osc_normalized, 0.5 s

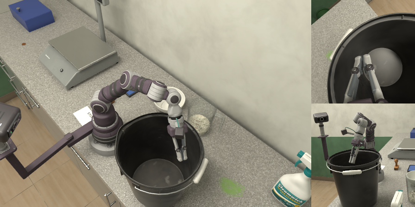R 360 47 1184, 46 -19 -87, -39 -92 -1, 2. Camera 606 -292 1891, -48 45 -75, 67 74 1

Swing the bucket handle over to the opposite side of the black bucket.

[0.203, 0.084, -0.108, -0.313, -0.049, 0.311, 0.87]
